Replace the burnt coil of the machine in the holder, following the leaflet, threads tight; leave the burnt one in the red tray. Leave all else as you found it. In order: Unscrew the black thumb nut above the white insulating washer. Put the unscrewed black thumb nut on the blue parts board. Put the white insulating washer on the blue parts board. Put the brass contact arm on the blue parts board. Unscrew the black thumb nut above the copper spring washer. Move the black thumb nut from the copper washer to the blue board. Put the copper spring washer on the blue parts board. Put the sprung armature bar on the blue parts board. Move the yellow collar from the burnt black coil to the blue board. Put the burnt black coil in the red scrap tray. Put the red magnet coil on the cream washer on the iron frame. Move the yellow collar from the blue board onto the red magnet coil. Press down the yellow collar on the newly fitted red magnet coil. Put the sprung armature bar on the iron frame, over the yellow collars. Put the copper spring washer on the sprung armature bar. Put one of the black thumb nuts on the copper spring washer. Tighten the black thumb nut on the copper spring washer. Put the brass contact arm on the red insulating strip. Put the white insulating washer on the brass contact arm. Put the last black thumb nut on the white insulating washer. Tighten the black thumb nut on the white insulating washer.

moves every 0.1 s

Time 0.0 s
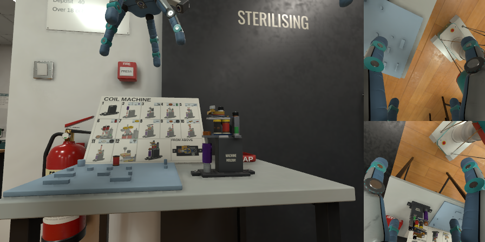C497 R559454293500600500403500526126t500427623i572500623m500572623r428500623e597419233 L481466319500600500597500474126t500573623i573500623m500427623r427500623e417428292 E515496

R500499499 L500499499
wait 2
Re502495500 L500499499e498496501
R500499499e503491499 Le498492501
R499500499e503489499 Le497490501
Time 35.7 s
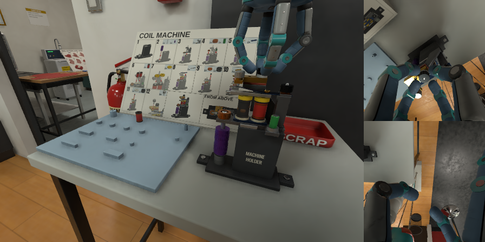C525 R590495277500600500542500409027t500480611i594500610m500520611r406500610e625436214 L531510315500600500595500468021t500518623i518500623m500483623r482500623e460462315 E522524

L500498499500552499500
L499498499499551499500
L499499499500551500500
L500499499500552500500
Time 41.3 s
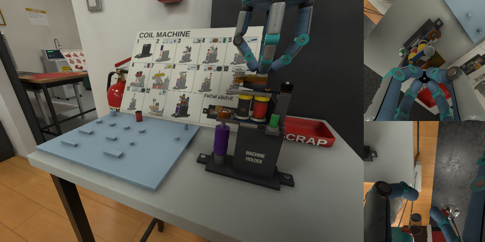C525 R590494277500600500542500409027t500480611i594500610m500520611r406500610e625436214 L531509315500600500408500540013t500513622i513500622m500487622r486500622e460451313 E522524

L500499499500543500500t500503500i503500500m500498500r498500500
L500499499500550500500
L500498499500552500500
L499498499500552499500i501500500m500499500r499500500
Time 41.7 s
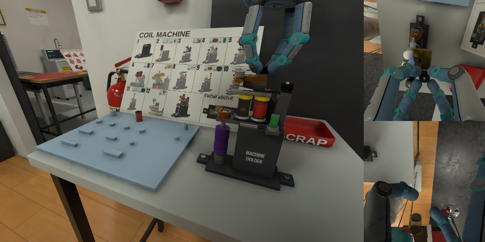C525 R590494277500600500542500409027t500480611i594500610m500520611r406500610e625436214 L531509315500600500460500592017t500516622i515500622m500485622r485500622e460454314 E522524

L499499499500552499500t500501500i502500500m500498500r498500500
L499499499500551500500t500502501
L500499499500552500500i502500501m500498501r498500501
L501498499500552499500m500498501
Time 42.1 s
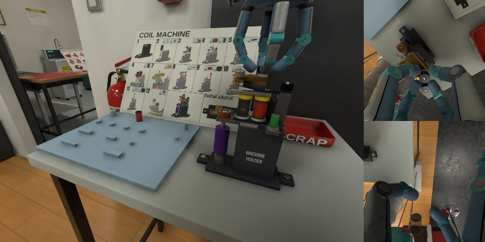C525 R590494277500600500542500409027t500480611i594500610m500520611r406500610e625436214 L531509315500600500537500593020t500517623i517500623m500483623r483500623e460457315 E522524

L500498499500552499500
L499498499500551499500
L499499499500551499500
L500499499500552500500
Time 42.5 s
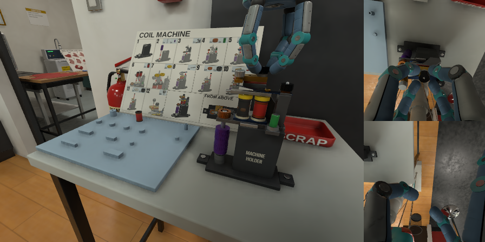C525 R590494277500600500542500409027t500480611i594500610m500520611r406500610e625436214 L531509315500600500591500541021t500517623i518500623m500482623r482500623e460460315 E522524

L500499499501552500500
L500498499500552499500
L499498499500552499500
L499499499500551499500
